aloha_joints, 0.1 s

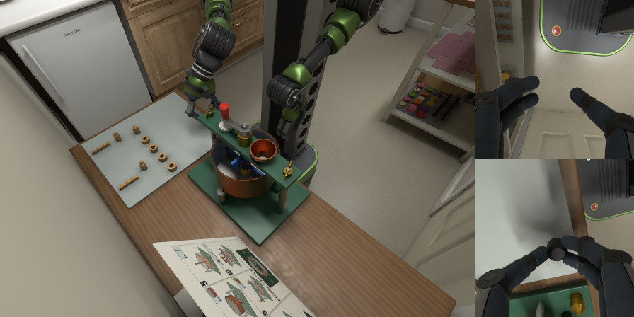R joints -50 -1 100 -35 -79 -120, 394 56 860, 1 0 -100, -99 17 -1, 14, tips 0 -15 144, 12 16 146, -12 16 147. L joints 0 -32 103 0 -110 0, 152 221 726, 0 0 -100, -100 1 0, 36, tips 0 27 146, 12 -26 147, -12 -26 147. Torso joints 695. Base. Camera 711 583 1429, -39 -46 -80, -73 68 -4
[-0.005, -0.561, 1.791, 0.001, -1.928, -0.002, 0.29, 0.000, 0.027, 0.146, 0.012, -0.026, 0.147, -0.012, -0.026, 0.147, -0.874, -0.012, 1.754, -0.607, -1.377, -2.093, 0.11, 0.000, -0.015, 0.144, 0.012, 0.016, 0.146, -0.012, 0.016, 0.147, 0.695, 0.000, 0.000, 0.000]

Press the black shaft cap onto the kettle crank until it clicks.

[-0.004, -0.561, 1.791, 0.000, -1.928, -0.002, 0.29, 0.000, 0.027, 0.145, 0.012, -0.026, 0.147, -0.012, -0.026, 0.147, -0.887, 0.044, 1.877, -0.596, -1.529, -2.192, 0.00, 0.000, 0.004, 0.135, 0.012, -0.003, 0.138, -0.012, -0.005, 0.138, 0.695, 0.000, 0.000, 0.000]
